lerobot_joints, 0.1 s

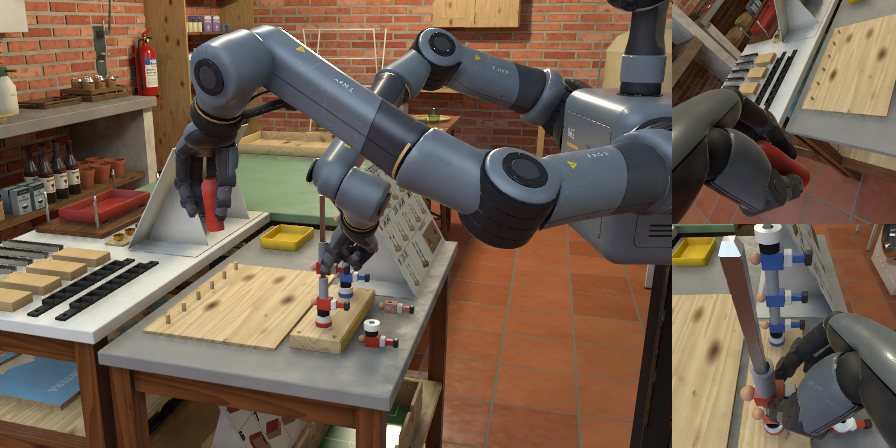R joints 113 23 -120 78 -76 87 23, 550 -72 151, 55 -18 -82, -54 -82 -18, 3, tips 16 33 123, 25 60 124, 6 45 63, -14 43 56. L joints 72 49 -32 69 88 -86 -26, 701 207 341, 0 1 -100, -55 83 0, 15, tips 17 -33 123, 25 -63 124, 6 -65 124, -14 -59 121. Torso joints 610. Base. Camera 520 1105 586, 2 -96 -29, -100 -2 0
{"right_j1.pos": 113.3, "right_j2.pos": 23.4, "right_j3.pos": -120.1, "right_j4.pos": 78.1, "right_j5.pos": -76.4, "right_j6.pos": 87.5, "right_j7.pos": 22.5, "right_grip.pos": 3, "right_thumb_x.pos": 16.2, "right_thumb_y.pos": 32.9, "right_thumb_z.pos": 123.2, "right_index_x.pos": 24.7, "right_index_y.pos": 60.1, "right_index_z.pos": 124.5, "right_middle_x.pos": 5.6, "right_middle_y.pos": 44.7, "right_middle_z.pos": 63.1, "right_ring_x.pos": -13.6, "right_ring_y.pos": 42.9, "right_ring_z.pos": 56.2, "left_j1.pos": 72.1, "left_j2.pos": 48.8, "left_j3.pos": -32.3, "left_j4.pos": 69.2, "left_j5.pos": 87.8, "left_j6.pos": -85.9, "left_j7.pos": -25.7, "left_grip.pos": 15, "left_thumb_x.pos": 16.9, "left_thumb_y.pos": -32.6, "left_thumb_z.pos": 123.0, "left_index_x.pos": 25.0, "left_index_y.pos": -62.9, "left_index_z.pos": 124.3, "left_middle_x.pos": 5.6, "left_middle_y.pos": -64.6, "left_middle_z.pos": 124.4, "left_ring_x.pos": -13.6, "left_ring_y.pos": -58.8, "left_ring_z.pos": 121.3, "t1.pos": 610.4, "forward.pos": 0.0, "left.pos": 0.0, "turn_left.pos": 0.0}

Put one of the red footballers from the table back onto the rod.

{"right_j1.pos": 112.5, "right_j2.pos": 22.9, "right_j3.pos": -120.3, "right_j4.pos": 77.8, "right_j5.pos": -76.8, "right_j6.pos": 86.8, "right_j7.pos": 22.8, "right_grip.pos": 0, "right_thumb_x.pos": 18.8, "right_thumb_y.pos": 42.8, "right_thumb_z.pos": 120.7, "right_index_x.pos": 23.7, "right_index_y.pos": 50.6, "right_index_z.pos": 121.5, "right_middle_x.pos": 5.6, "right_middle_y.pos": 44.7, "right_middle_z.pos": 63.0, "right_ring_x.pos": -13.4, "right_ring_y.pos": 42.4, "right_ring_z.pos": 56.5, "left_j1.pos": 72.1, "left_j2.pos": 48.8, "left_j3.pos": -32.3, "left_j4.pos": 69.3, "left_j5.pos": 87.9, "left_j6.pos": -85.9, "left_j7.pos": -25.6, "left_grip.pos": 0, "left_thumb_x.pos": 19.2, "left_thumb_y.pos": -45.5, "left_thumb_z.pos": 119.0, "left_index_x.pos": 24.9, "left_index_y.pos": -56.4, "left_index_z.pos": 122.5, "left_middle_x.pos": 5.6, "left_middle_y.pos": -59.3, "left_middle_z.pos": 122.4, "left_ring_x.pos": -13.7, "left_ring_y.pos": -58.7, "left_ring_z.pos": 121.3, "t1.pos": 610.4, "forward.pos": 0.0, "left.pos": 0.0, "turn_left.pos": 0.0}
